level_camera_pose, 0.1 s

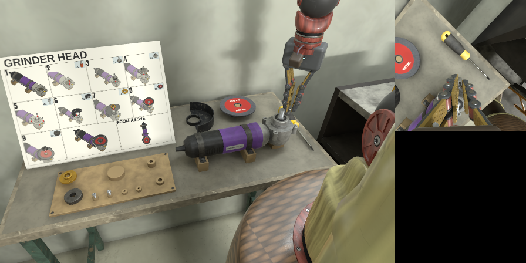R 258 426 626, 0 100 1, 87 0 -50, 7. Camera 1345, -1 64 77, 100 2 0
R564606407500600501587500450007

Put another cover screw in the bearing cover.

R564607407500600501587500450000
